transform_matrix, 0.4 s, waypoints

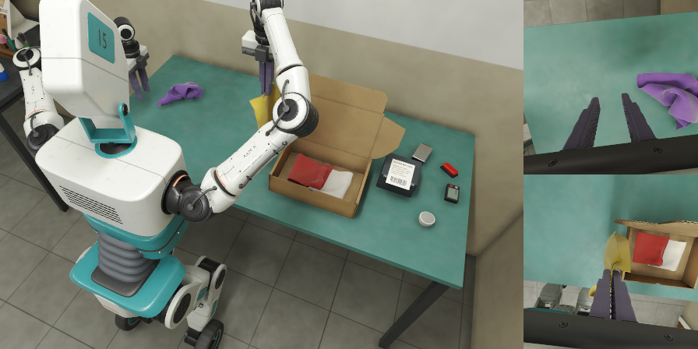R 451 -239 339, 0 0 -100, 0 -100 0, 3. L 494 296 127, 0 0 -100, 100 7 0, 39. Base. Camera -360 -579 1018, 58 25 -77, 40 -91 1
right matrix: 1.000 0.001 0.001 0.451 0.001 -1.000 -0.003 -0.239 0.001 0.003 -1.000 0.339; gripper: 0.003
left matrix: -0.074 0.997 -0.001 0.494 0.997 0.074 0.000 0.296 0.000 -0.001 -1.000 0.127; gripper: 0.039
base: 0.000 0.000 0.000

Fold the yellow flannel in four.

right matrix: 1.000 0.001 0.001 0.447 0.001 -1.000 -0.002 -0.267 0.001 0.002 -1.000 0.342; gripper: 0.000
left matrix: -0.074 0.997 -0.001 0.494 0.997 0.074 0.000 0.295 0.000 -0.001 -1.000 0.127
